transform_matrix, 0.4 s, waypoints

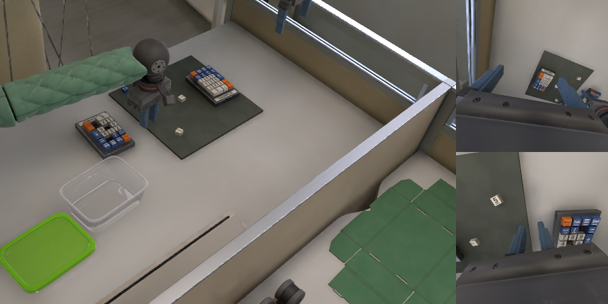R 662 -113 55, -1 0 -100, -1 -100 0, 25. L 821 258 285, 0 0 -100, 0 -100 0, 110. Camera 1389 -927 1088, -35 60 -72, 78 61 13
right matrix: 1.000 -0.007 -0.005 0.662 -0.007 -1.000 0.000 -0.113 -0.005 0.000 -1.000 0.055; gripper: 0.025
left matrix: 1.000 0.000 -0.003 0.821 0.000 -1.000 0.001 0.258 -0.003 -0.001 -1.000 0.285; gripper: 0.110

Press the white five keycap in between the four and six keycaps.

right matrix: 0.986 0.168 0.001 0.722 0.168 -0.986 -0.006 -0.057 0.000 0.006 -1.000 0.042
left matrix: 1.000 0.001 -0.002 0.821 0.001 -1.000 0.002 0.259 -0.002 -0.002 -1.000 0.285
